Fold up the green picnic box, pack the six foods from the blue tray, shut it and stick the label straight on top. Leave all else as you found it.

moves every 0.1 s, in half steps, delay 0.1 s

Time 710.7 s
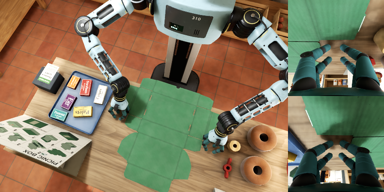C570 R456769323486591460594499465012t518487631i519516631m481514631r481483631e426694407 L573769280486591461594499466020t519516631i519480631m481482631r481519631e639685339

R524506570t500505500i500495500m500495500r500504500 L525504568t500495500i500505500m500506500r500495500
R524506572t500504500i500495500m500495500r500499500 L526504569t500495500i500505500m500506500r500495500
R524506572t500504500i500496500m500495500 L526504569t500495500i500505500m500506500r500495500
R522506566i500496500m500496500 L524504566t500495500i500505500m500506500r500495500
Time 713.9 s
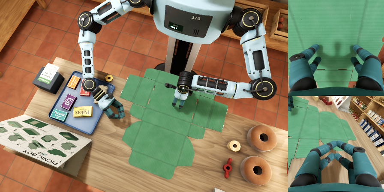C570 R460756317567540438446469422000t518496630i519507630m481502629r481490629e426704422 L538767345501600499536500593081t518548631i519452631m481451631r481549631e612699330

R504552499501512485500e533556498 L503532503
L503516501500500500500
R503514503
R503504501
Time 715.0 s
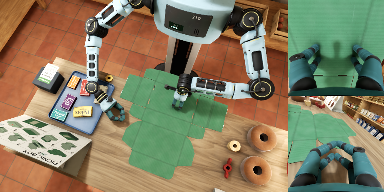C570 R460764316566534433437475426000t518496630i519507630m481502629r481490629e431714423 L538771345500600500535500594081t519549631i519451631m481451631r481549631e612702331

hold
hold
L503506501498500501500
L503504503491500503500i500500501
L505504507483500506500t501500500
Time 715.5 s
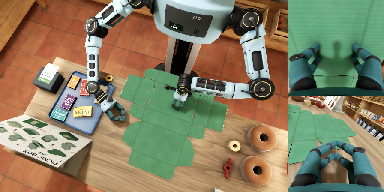C570 R460764315566534433437475426000t518496630i519507630m481502629r481490629e431714422 L538771345500600500535500594081t519549631i519451631m481452631r481549631e612702331

L507502508476500509500t501500499
L508502510472500510500
L507502508472500510500i500500499
R504500499 L507502506472500510500t499500501
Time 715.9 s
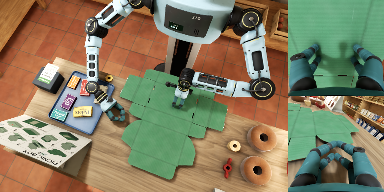C570 R460764316566534433437475426000t518496630i519507630m481502629r481490629e431714422 L538770346495599487535514593082t519549630i519450632m481451631r481548631e613702332

R516502486 L507502506472500510500t499500501e499504503
R530506472e521520477 L505502507472500510500i500501500
R541508461 L506504504479500508500
R546510457 Lm500501500
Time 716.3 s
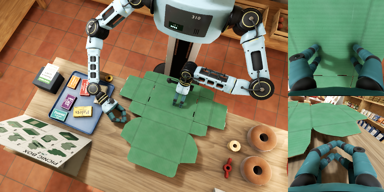C570 R463764313566534433437475426000t518496630i519507630m481502629r481490629e432715421 L538770347490596473533529590081t519549631i519451631m481451631r481548631e613703332

R546510457 L504506499r500502500
R543510461
R533506473
hold
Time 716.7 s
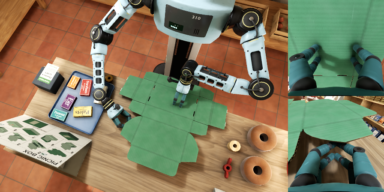C570 R470766306566534433437476426000t518496630i519507630m481502629r481490629e437719414 L539770347489595470533532589081t519549631i519452631m481451631r481548631e613703332

Lm500502500r500503500
hold
hold
R502500499 L503508497506500498500
L502508495515500494500
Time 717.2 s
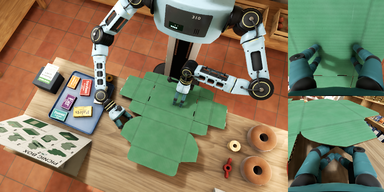C570 R471766305566534433437475426000t518496630i519507630m481502629r481490629e438719413 L539770347489595470533531589081t519549631i519452631m481451631r481548631e613703332

L502510493523500492500t499500500
R504498500498500501500 L501510491524500491500t499500500
R515492505486490507500 L501512491524500489500
R528486511471480515500t500506498i500490496m500494497r500506498 L501512491526500488500i500500501
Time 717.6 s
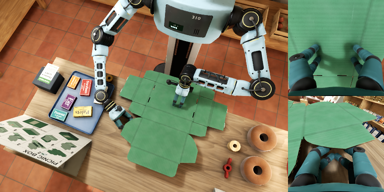C570 R471766305566533433437475426000t518496630i519507630m481502629r481490629e438719413 L538770346493598483534519592081t518549631i519451631m481451631r481549631e613702332

R537482514463472520500t500506497i500489495m500492496r500508497 L502514493526500490500r500502501
R542482516457470522500t500507496i500487494m500491495r500509496 L502516493526500490500
R545476518453466524500t500509495i500485493m500489494r500511495 L502516495519500493500m500501501
R546470521450464525500t500508496
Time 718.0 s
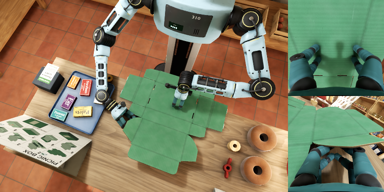C570 R476764307572527437453453426000t518497630i519508631m481502629r481490630e440721413 L538771345499600497535503594081t518549631i519452631m481452631r481551631e613702332

R544462527444462527500e504506500 Lt501499500r500499500
R541456530442462528500e501502502 Li500498500
R536454534442460528500e497498503 Lr500498500
R533456539443460530500e493496505
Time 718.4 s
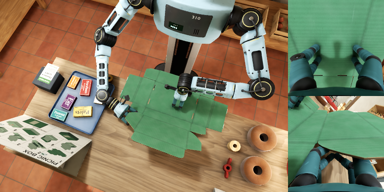C570 R482757311581520445477426437000t518497630i519508631m481501629r481490630e441723414 L538771345500600499535501594080t518549631i519452631m481452631r481551631e612702331

R532460541444460533500e488492509 Li500498500m500499500r500498500
R534466545445462537500e485488512 Lr500497500
R535470549449462540500e480486516 Li500497500
R535474553451464541500e478482521
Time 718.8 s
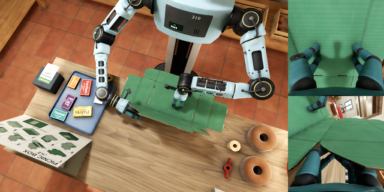C570 R487751318588521458504407462000t518497630i519508631m481501629r481490630e439722416 L538771345500600500535501594080t518548631i519452631m481452631r481550631e612702331

R535482562462470542500t501507497i500487495m500491496r500509497
R530492559473478538500t501506497i500489495m500493496r500507497 Lt501500501r500497501
R512498521492492514500t501503499i500493497m500497499r500503499
R488502473511506483500i500492497r500504499 Lr500496501
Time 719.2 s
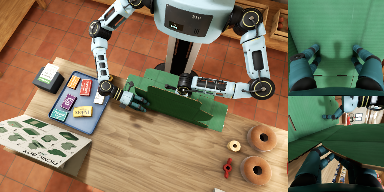C570 R492749328588534466530406485000t518497630i519508631m481502629r481490630e435718421 L538771345500600500535500594080t519548631i519451631m481451631r481550631e612702332

R472514440534524458500t500505498i500491496m500494497r500506498
R464526430551538447500t500506497i500489495m500493496r500507497 Lt500501500
R463536435564548447500t500507496i500488494m500491495r500509496
R463544441569552451500t500508496i500486494m500490495r500510496e518512480 Lt500501500
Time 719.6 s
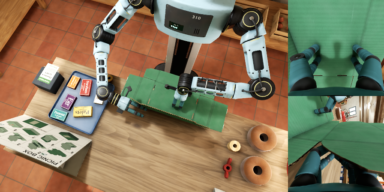C570 R488751319589522460507407465000t519496631i519508631m481502630r481490630e439721416 L538771345500600500535500594081t519548631i519451631m481452631r481549631e612702332

R466548449570550459500t500509496i500485493m500489494r500511495
R469548456567546467500 Lr500496500
R478534470547532478500
Rr500511495
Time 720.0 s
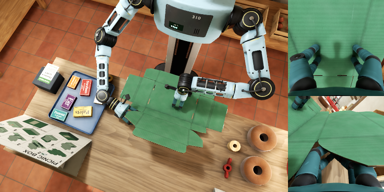C570 R482759311581521445474429435000t518496631i519507631m481502629r481490630e441723413 L538771345500600500535500594081t519548631i519451631m481452631r481549631e612702331

Lt500502500
hold
hold
hold
hold
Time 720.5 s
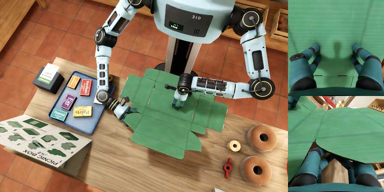C570 R481760309579522443469434431000t518496631i519507631m481502629r481490630e441723413 L538771345500600500535500594081t519548631i519451631m481452631r481548631e612702332

L503490497499508498500
L504472494499518498500
L503468486499542498500r500499500
L506476481500564500500t500499500i500501500r500502500e502468489
L506490476500580500500
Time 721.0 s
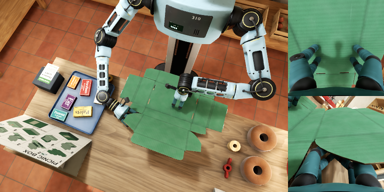C570 R481760309579523443469435431000t518496631i519507631m481502629r481490630e441723413 L538768344500600500544500590084t519550631i519450631m481451631r481546631e612700331

L505496473500588500500
R501500502 L505498473500590500500
L504498471500590500500i500501500r500501500
L507500472500588500500
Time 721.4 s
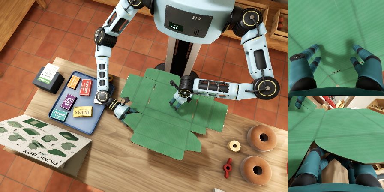C570 R481760309579522443469434431000t518496631i519507631m481502629r481490630e441723413 L539767340500600500580500560082t519549631i519451631m481451631r481548631e613696329

L507500472500588500500
L507500472500590500500e498478494
R499500503 L505500473500590500500
R486504507 L504504475500584500500
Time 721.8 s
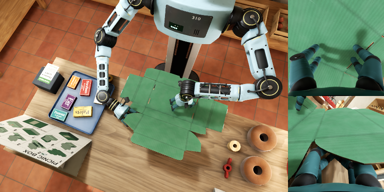C570 R481760309579522443469435431000t518496631i519507631m481502629r481490630e441723413 L540767335500600500599500512082t519549631i519451631m481451631r481548631e614693329

R468508516 L504510477500574500500
R446508528 L503520486500550500500
R431504538 L504528492
R421500546 L502528499
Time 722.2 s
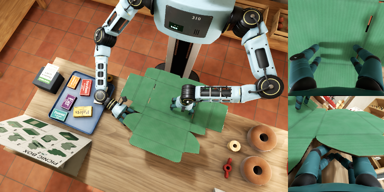C570 R477761311579522443469435431000t518496631i519507631m481502629r481490630e441722414 L540769330500600500595500469082t519549631i519451631m481451631r481548631e613691328

R422498548497498503500e477482523 L501524502
R436496545485490512500 L501516502
R452498537470480522500
R475498524456470531500 L503516501
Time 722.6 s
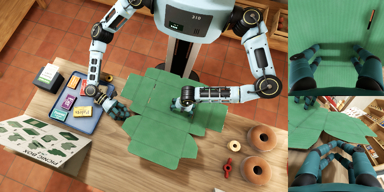C570 R464761319579523443471432432000t518496631i519507631m481502629r481490630e437720419 L540771330500600500594500465082t519549631i519452631m481452631r481549631e613692328

R493498515450466538500 L503516501499500498500m500499500
R504498511447464541500 Lt500498500
R506498511447464541500 Li500499500
R506498511447464541500 Lr500499500
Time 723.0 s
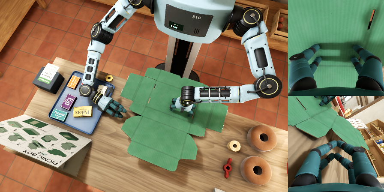C570 R461761322584525451497413451000t518496631i519507631m481502629r481490630e437719417 L540771330500600500594500465082t519550631i519452631m481452631r481549631e613692328

R506496511448464538500
R507496512448464538500e494488489 Lm500499500
R509496512447464541500e491488493 Lt500498501r500499501
R507496512447464541500e489488498
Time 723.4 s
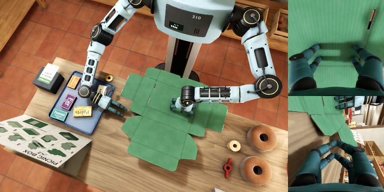C570 R462761325587530461525405481000t518496631i519507631m481502629r481490630e437719415 L540771330500600500594500465082t519549631i519451631m481452631r481549631e613692328

R506496511447464541500 Lt500497501i500499501m500498501r500498501
R506498511450464538500
R508496510453468534500
R505498507468478524500
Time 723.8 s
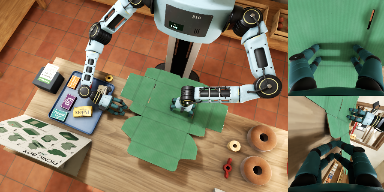C570 R463760327586539468546413518000t518496631i519507631m481502629r481490630e436717415 L540771330500600500594500465082t519549631i519451631m481452631r481549631e613692328

hold
hold
R500500500498498501500
hold
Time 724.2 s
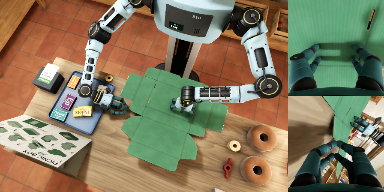C570 R463760328585544470553422534000t518496631i519507631m481502629r481490630e435717416 L540771330500600500594500465082t519549631i519451631m481451631r481549631e613692328

R502500499500500500500
Rt500506496i500488494m500492495r500509496 Lm500498500
Rt500496499i500499498m500504499r500500499
R500500500t500484501i500512500m500518502r500489501
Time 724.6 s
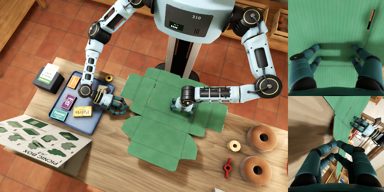C570 R464760328585544470552422535000t518496630i519507631m481502629r481490630e435717416 L540771330500600500594500465082t519549631i519451631m481451631r481549631e613692328

Rt500481501i500517501m500522502r500486502 Lt499497500
Lr500498500
Rr500493501
Ri500504500m500504500
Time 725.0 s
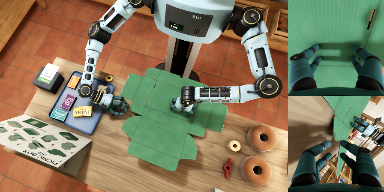C570 R463760328585544470553422534026t519478631i519520631m481520631r481479631e435717416 L540771330500600500594500465081t518548631i519451631m481451631r481549631e613692328

hold
R500502500504502500500
R499506503515506501500
R503510503522508502500 Lt500498500r500499500
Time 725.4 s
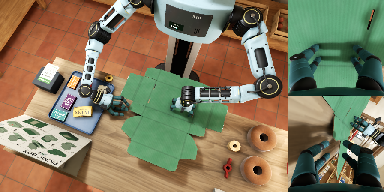C570 R463760328584544470553422533032t519476631i519524631m481524631r481476631e435717416 L540771330500600500594500465081t518548631i519451631m481451631r481549631e613692328

R513514500522508502500 Lt500498500i500501500m500499499
R523518494515506501500 Lt500498501
R533522490509504501500
R536522487
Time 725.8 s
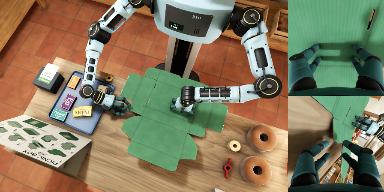C570 R466763328583548472555419522032t519476631i519524631m481524631r481476631e435716415 L540771330500600500594500465081t518549631i519451631m481452631r481549631e613692328

R538522486 Li500500501m500498500r500498501
R533518490 Lt501497501
Lm500498501
hold
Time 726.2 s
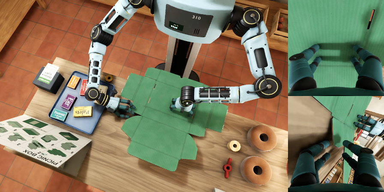C570 R471766326582549472555419521031t518477631i519524631m481524631r481476631e437718414 L540771330500600500594500465081t518549631i519451631m481451630r481549631e612692328

hold
Rt500497501
hold
Rt500503501i500494500m500495500r500506500
Rt500504501
Rt500505500m500495500r500506500 Lm500500501
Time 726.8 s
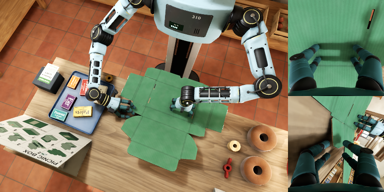C570 R471767326582549472555419521029t518478631i519523631m481524631r481477631e437719414 L540771330500600500594500465081t519549631i519451631m481451631r481549631e613692328

R502500499t500506500i500494500m500495500r500506500
Rt500506500i500494500m500495500r500506500
Rt500506500i500494500m500495500r500506500 Lr500499500
Rt500506500i500494500m500495500r500506500 Lt500497500
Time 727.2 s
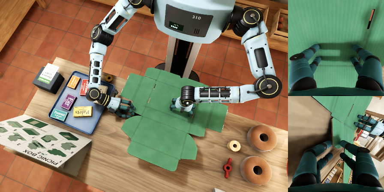C570 R472767326582549472555419521015t518485632i519516631m481517631r481485631e438719414 L540771330500600500594500465081t519549631i519451631m481451631r481548631e613692328

Rt500506500i500494500m500495500r500506500 Lm500501500
Rt500506500i500494500m500495500r500506500
Rt500506500i500494500m500495500r500506500
Rt500501500i500499500m500495500 Lt500498500m500501500
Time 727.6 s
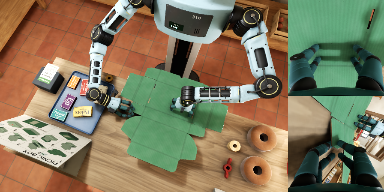C570 R472767326582549472555419521002t518492632i519510632m481512631r481491631e438719414 L540771330500600500594500465081t519549631i519451631m481451631r481548631e613692328

Rt500500499i500499499m500495500
Rt500505498i500494498m500497499r500503499 Lm500501500
Rt500510496i500487495m500492496r500509495
Rt500513495i500482492m500486493r500515492
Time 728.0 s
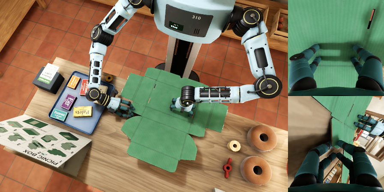C570 R472767326582549472555419521002t518492632i519510632m481508632r481494632e438719414 L540771330500600500594500465081t519549631i519451631m481451631r481549631e613692328

Rt500513494i500480491m500485492r500517491
Ri500480490
Lt499497501m500502500
hold
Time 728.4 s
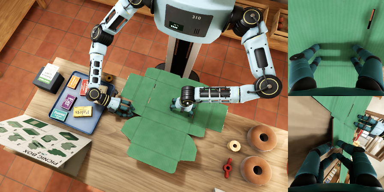C570 R472767326583549472555419521000t518494632i519509632m481507631r481496631e438719414 L540771330500600500594500465081t519549631i519451631m481451631r481549631e613692328

R500502500
hold
hold
R500502500
hold
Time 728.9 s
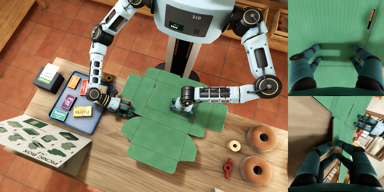C570 R472767325583549472555419521000t518494632i519509632m481507631r481496631e438719414 L540771330500600500594500465081t518549631i519452631m481451631r481549631e613692328

hold
R500500500
R505488502506504511500 Li500499501
R516468509517510530500e461464523
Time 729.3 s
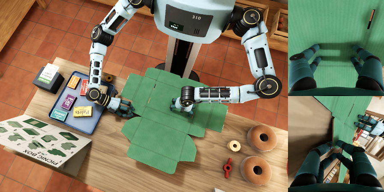C570 R472767325583549472555419521000t518494632i519509632m481507631r481496631e438719413 L540771330500600500594500465081t518549631i519452631m481451631r481549631e613692328

R530452512526516548500e451444522 Lm500503501
R543444512534518558500
R554448508537520559500
R560456501539522560500 Lt500496501
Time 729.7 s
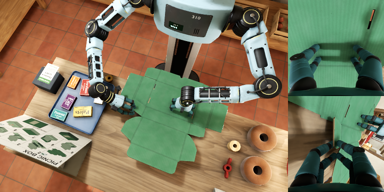C570 R475761327568569474573432507000t518494631i519508631m481507631r481496631e431712417 L540771330500600500594500465081t518549631i519452631m481451631r481549631e613692328

R564468494540526562500 Lr500498501
R563478485540528562500
R563490479540530562500 Lt500496500m500502500
R563500475540530562500 Li500498500
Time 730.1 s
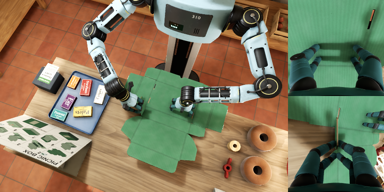C570 R483755327536592485591461483000t518495631i519508632m481507631r481496631e432705405 L540771330500600500594500465081t518549631i519452631m481451631r481549631e613692328

R561512469542532561500 Lt500497500i500504500m500505500r500496500
R560522465542532561500 Lt500494500i500510500m500510500r500490500
R555532465540534562500 Lt500496500i500507500m500508500r500492500
R548540463535534562500t500509496 Lt500497501i500505501m500505501r500494501
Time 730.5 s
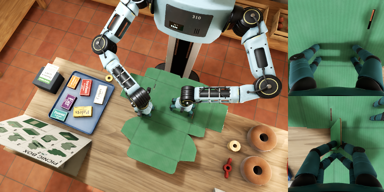C570 R492756323502600505592500462000t518496630i519510632m481507631r481496631e449702383 L540771330500600500594500465080t518548631i519452631m481452631r481548631e612692328

R530528478522524543500 Li500504501m500503501r500497501
R506502504500502506500 Lt500499501i500503501m500502501r500498501
R480478527481482471500 Li500502500r500499500
R459470539469470450500 Lm500501500
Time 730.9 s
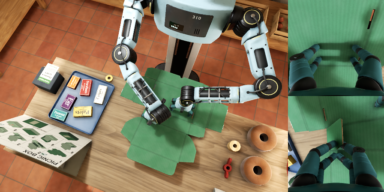C570 R496760319478595521582530451000t519495630i519510633m481507631r481496631e469700372 L540771330500600500594500465079t518547631i519452631m481452631r481547631e612692328

R445474542464468443500e344516604 Lt500501500i500502500
R439482542464468443500 Lr500501500
R447488535470474453500 Li500501501
R465496521481482471500 Lm500500501
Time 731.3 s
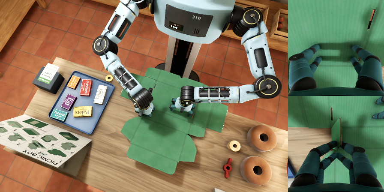C570 R490755324505600500593495464000t518496630i519510632m481507631r481496631e444702387 L540771330500600500594500465079t518547631i519452631m481453631r481547631e612692328

hold
hold
hold
hold
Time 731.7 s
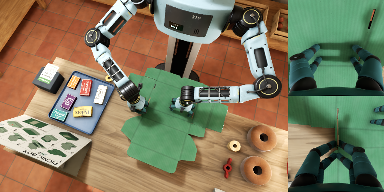C570 R485755326518598493594481472000t518496631i519509632m481507631r481496631e437703396 L540771330500600500594500465079t518548631i519452631m481453631r481547631e613692328

Rt500505498i500489495m500493496r500508496
Rt500499500i500499500m500499500r500499500
Rt500498500i500502500m500502500r500498500
Rt500496500i500504500m500504500r500496500
Rt500489500i500510499m500510500r500490500
